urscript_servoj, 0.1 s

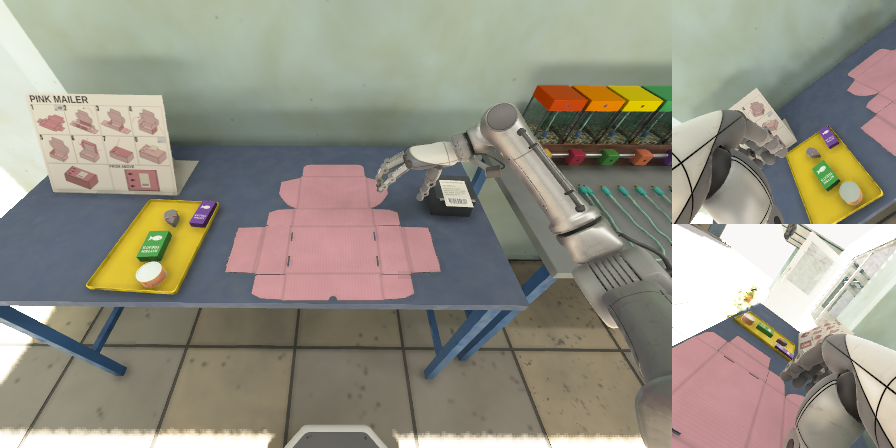R joints 43 41 -21 92 101 -79 -49, 654 -161 171, 1 34 -94, 3 94 34, 96, tips 9 -5 134, 25 106 136, 6 108 135, -11 108 131. L joints -23 82 63 134 95 -91 31, 386 502 411, 1 -1 -100, -100 5 -1, 95, tips 10 4 134, 25 -106 136, 6 -107 135, -11 -108 131. Torso joints 735. Base. Head 0 48. Camera 132 1 632, 67 0 -74, 0 -100 0
servoj([0.7512, 0.7166, -0.3608, 1.6010, 1.7583, -1.3798, -0.8630]) # right
rq_move(19) # right
set_thumb([0.009, -0.005, 0.134]) # right
set_index([0.025, 0.106, 0.136]) # right
set_middle([0.006, 0.108, 0.135]) # right
set_ring([-0.011, 0.108, 0.131]) # right
servoj([-0.4088, 1.4314, 1.1064, 2.3336, 1.6666, -1.5888, 0.5327]) # left
rq_move(21) # left
set_thumb([0.010, 0.004, 0.134]) # left
set_index([0.025, -0.106, 0.136]) # left
set_middle([0.006, -0.107, 0.135]) # left
set_ring([-0.011, -0.108, 0.131]) # left
set_torso([0.735])
set_base([0.000, 0.000, 0.0000])
set_head([0.0003, 0.8365])

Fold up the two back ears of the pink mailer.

servoj([0.7552, 0.7011, -0.3675, 1.5510, 1.7524, -1.3824, -0.9049]) # right
rq_move(64) # right
set_thumb([0.011, 0.005, 0.134]) # right
set_index([0.025, 0.097, 0.135]) # right
set_middle([0.006, 0.097, 0.135]) # right
set_ring([-0.011, 0.097, 0.131]) # right
servoj([-0.3814, 1.4469, 0.9543, 2.3466, 1.6466, -1.4323, 0.4666]) # left
rq_move(64) # left
set_thumb([0.012, -0.006, 0.134]) # left
set_index([0.025, -0.096, 0.136]) # left
set_middle([0.006, -0.096, 0.135]) # left
set_ring([-0.011, -0.097, 0.131]) # left
set_head([0.0032, 0.8360])
